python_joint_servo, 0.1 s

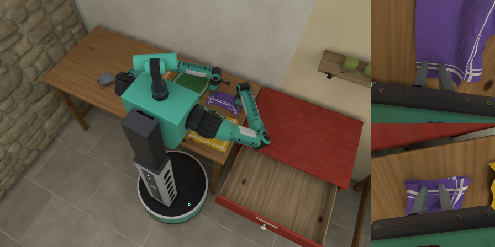R joints 34 37 -48 95 49 -94 127, 561 -252 814, 0 0 -100, -100 -6 0, 22. L joints 63 8 -89 74 64 -80 -19, 582 -45 814, 0 0 -100, -100 -5 0, 20. Torso joints 717. Base. Camera -536 -533 2385, 43 29 -85, 51 -86 -4
right.servo_j([0.599, 0.648, -0.841, 1.662, 0.850, -1.635, 2.217])
right.gripper.move(0.022)
left.servo_j([1.095, 0.140, -1.549, 1.292, 1.122, -1.397, -0.335])
left.gripper.move(0.020)
torso.move(0.717)
base.move(0.000, 0.000, 0.000)

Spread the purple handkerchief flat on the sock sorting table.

right.servo_j([0.597, 0.648, -0.841, 1.659, 0.851, -1.632, 2.214])
right.gripper.move(0.032)
left.servo_j([1.091, 0.144, -1.552, 1.305, 1.118, -1.399, -0.325])
left.gripper.move(0.028)
